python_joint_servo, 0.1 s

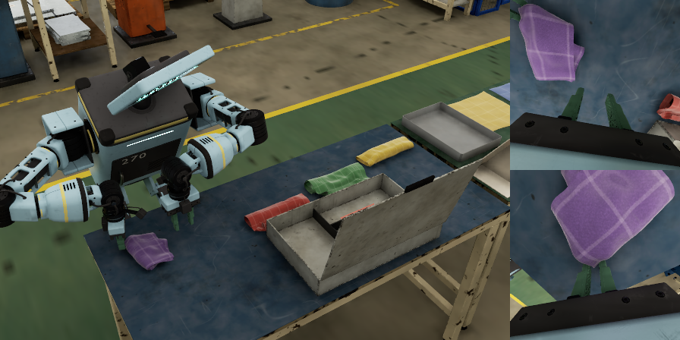R joints 124 56 -101 137 84 -83 12, 360 -214 27, 0 0 -100, 94 -35 0, 16. L joints 132 8 -95 92 100 -87 -95, 468 -34 110, 1 1 -100, -2 100 1, 41. Torso joints 342. Base. Camera 1649 -501 1272, -67 42 -61, 54 84 -1
right.servo_j([2.165, 0.975, -1.767, 2.396, 1.470, -1.441, 0.211])
right.gripper.move(0.016)
left.servo_j([2.307, 0.131, -1.653, 1.605, 1.746, -1.516, -1.664])
left.gripper.move(0.041)
torso.move(0.342)
base.move(0.000, 0.000, 0.000)

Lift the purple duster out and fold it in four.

right.servo_j([2.165, 0.980, -1.768, 2.400, 1.469, -1.442, 0.211])
right.gripper.move(0.024)
